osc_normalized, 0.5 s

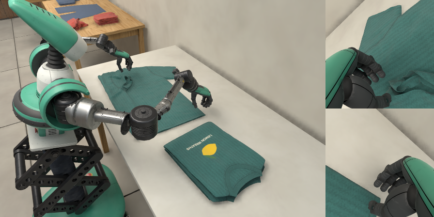R 671 -225 53, 0 0 -100, 100 -1 0, 25, tips 15 27 125, 21 67 126, 4 67 126, -13 68 121, -27 70 109. L 471 270 80, 0 1 -100, -100 0 0, 29, tips 15 -25 124, 21 -69 126, 4 -69 125, -12 -69 122, -28 -71 110. Base. Camera 61 -1044 793, 35 72 -60, 88 -47 -4

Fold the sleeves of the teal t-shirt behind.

[0.000, 0.000, 0.000, 0.000, 0.000, 0.000, 0.47, 0.000, 0.000, 0.000, 0.000, 0.000, 0.000, 0.000, 0.000, 0.000, 0.000, 0.000, 0.000, 0.000, 0.000, 0.000, -0.014, -0.001, -0.001, -0.009, 0.005, 0.001, 0.39, 0.000, 0.000, 0.000, 0.000, 0.000, 0.000, 0.000, 0.000, 0.000, 0.000, 0.000, 0.000, 0.000, 0.000, 0.000, 0.000, 0.000, 0.000]
